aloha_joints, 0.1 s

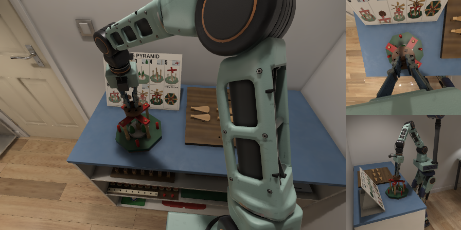R joints -16 31 36 91 -28 58 47, 468 352 215, 16 3 -99, 22 -98 0, 17. Torso joints 406. Base. Head 5 48. Camera -2 142 680, 67 6 -74, 9 -100 0
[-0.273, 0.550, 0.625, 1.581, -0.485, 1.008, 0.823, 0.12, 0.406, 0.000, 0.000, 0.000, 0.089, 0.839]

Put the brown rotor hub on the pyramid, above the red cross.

[-0.273, 0.552, 0.624, 1.578, -0.482, 1.011, 0.826, 0.20, 0.406, 0.000, 0.000, 0.000, 0.089, 0.837]
